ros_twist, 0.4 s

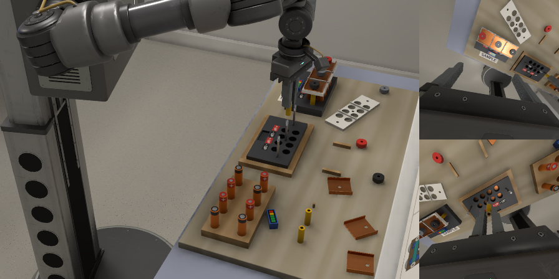R 514 -6 162, 0 -1 -100, -47 -88 1, 12. L 546 272 277, 0 0 -100, 0 -100 0, 110. Base. Camera 526 -1225 949, -13 79 -60, 99 16 -1

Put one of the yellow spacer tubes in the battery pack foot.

right_twist: {linear: {x: -0.002, y: 0.009, z: -0.026}, angular: {x: 0.00, y: 0.00, z: 0.00}}
right_gripper: {position: 0.009}
left_twist: {linear: {x: 0.000, y: 0.000, z: 0.000}, angular: {x: 0.00, y: 0.00, z: 0.00}}
left_gripper: {position: 0.110}
cmd_vel: {linear: {x: 0.000, y: 0.000}, angular: {z: 0.000}}
